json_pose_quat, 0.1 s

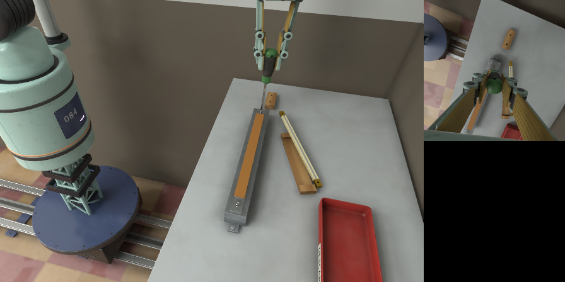R 770 97 224, 0 0 -100, 97 23 0, 32. Camera 815 -641 600, -20 70 -68, 96 27 -1
{"arm": {"position": [0.770, 0.097, 0.224], "rotation": [0.000, -0.622, -0.783, 0.001], "gripper": 0.032}}

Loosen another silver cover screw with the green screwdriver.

{"arm": {"position": [0.769, 0.096, 0.224], "rotation": [-0.001, -0.741, -0.672, -0.001], "gripper": 0.000}}
